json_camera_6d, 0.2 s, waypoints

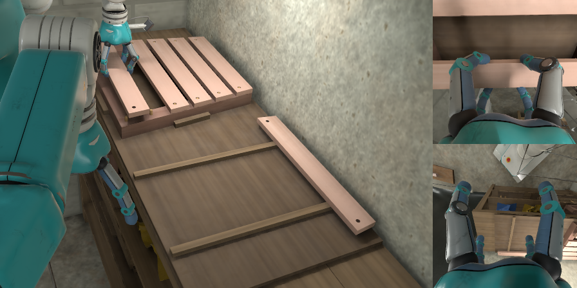R -177 73 616, -10 79 60, 28 -56 78, 126, tips 0 -73 123, 72 0 123, 0 72 123, -72 0 123. L -262 -203 1246, -12 79 61, 93 30 -21, 70, tips 0 41 123, 41 0 123, 0 -42 123, -42 0 123. Base. Camera 1508, 9 -79 -60
{"right": {"position": [-0.177, 0.073, 0.616], "rotation": [-0.956, -0.242, 0.164, 0.276, -0.563, 0.779], "gripper": 0.126, "thumb": [0.000, -0.073, 0.123], "index": [0.072, 0.000, 0.123], "middle": [0.000, 0.072, 0.123], "ring": [-0.072, 0.000, 0.123]}, "left": {"position": [-0.262, -0.203, 1.246], "rotation": [0.349, -0.537, 0.768, 0.930, 0.303, -0.210], "gripper": 0.070, "thumb": [0.000, 0.041, 0.123], "index": [0.041, 0.000, 0.123], "middle": [0.000, -0.042, 0.123], "ring": [-0.042, 0.000, 0.123]}, "base": [0.000, 0.000, 0.000]}

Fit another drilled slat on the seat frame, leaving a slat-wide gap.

{"right": {"position": [-0.177, 0.074, 0.615], "rotation": [-0.956, -0.241, 0.164, 0.276, -0.563, 0.779], "gripper": 0.126, "thumb": [0.000, -0.073, 0.123], "index": [0.072, 0.000, 0.123], "middle": [0.000, 0.072, 0.123], "ring": [-0.072, 0.000, 0.123]}, "left": {"position": [-0.269, -0.200, 1.244], "rotation": [0.340, -0.532, 0.776, 0.934, 0.288, -0.211], "gripper": 0.056, "thumb": [0.000, 0.018, 0.117], "index": [0.010, 0.003, 0.113], "middle": [-0.003, -0.010, 0.114], "ring": [-0.009, 0.003, 0.112]}, "base": [0.000, 0.000, 0.000]}
